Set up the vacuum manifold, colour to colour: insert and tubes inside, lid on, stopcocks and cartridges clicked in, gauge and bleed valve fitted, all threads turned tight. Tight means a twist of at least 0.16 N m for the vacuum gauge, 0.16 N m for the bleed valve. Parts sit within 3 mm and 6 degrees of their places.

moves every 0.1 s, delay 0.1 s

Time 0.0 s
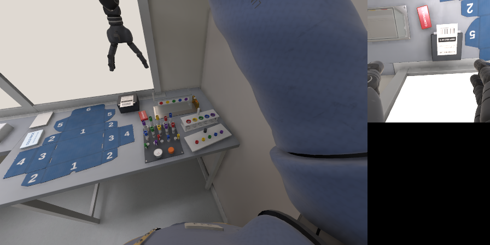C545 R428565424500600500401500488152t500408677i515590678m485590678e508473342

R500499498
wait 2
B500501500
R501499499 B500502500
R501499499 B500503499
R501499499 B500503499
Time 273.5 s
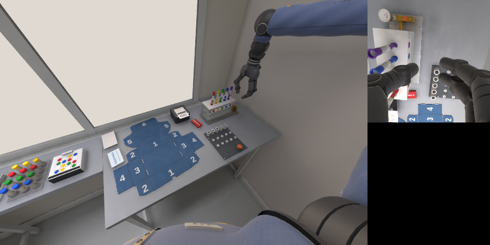C545 R595607414500600502546501411036t500471677i515528678m485529678e652501325

R493526446499497500500e526519480
R493528447499496500500e523520482
R493530449499496500500e522522483
R493531450499497501500e520523484
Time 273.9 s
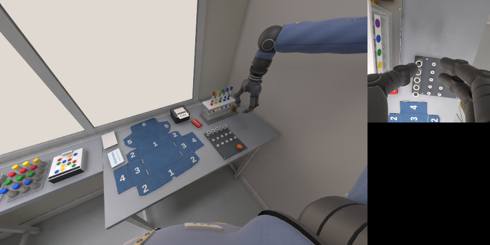C545 R592619393500600502550501414036t500470677i515528678m485529678e663508315

R493532451499497501500
R494532452499497500500e519529486
R494533453499497500500e517529487
R494534455499497500500e515525488
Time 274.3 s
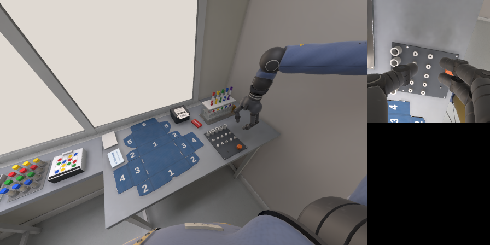C545 R589633373500600501554501416036t500470677i515528678m485529678e671518309

R495532459e513522489
R495529465500498500500e510518491
R496523474e508514493
R497516483
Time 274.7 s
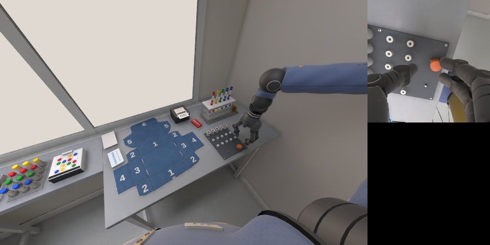C545 R587646357500600501557501418036t500470677i515528678m485529678e675526306

R498508491499499501500
R499503496
hold
hold
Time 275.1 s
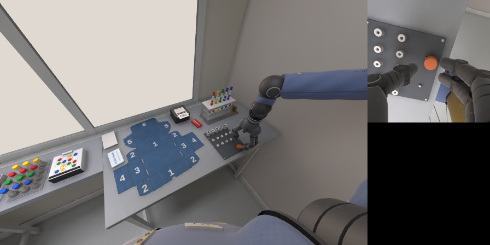C545 R587650354499600500558501418036t500470677i515528678m485529678e676529305

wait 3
R499499500
hold
hold
R499498499
hold
R499500499
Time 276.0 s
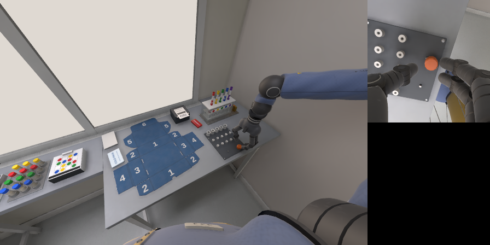C545 R587650354499600500558501418036t500470677i515528678m485529678e676529305

R499505498
R499510498500500499500
R499515498e501515503
R499516499e503519501
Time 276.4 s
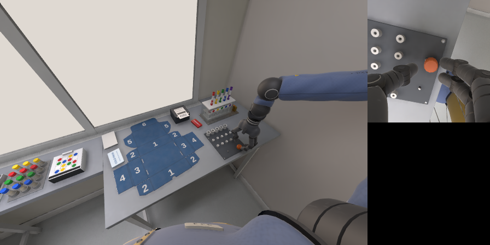C545 R587654354500600500558500418036t500470677i515528678m485529678e675530306

R500513499
R499507499
hold
hold
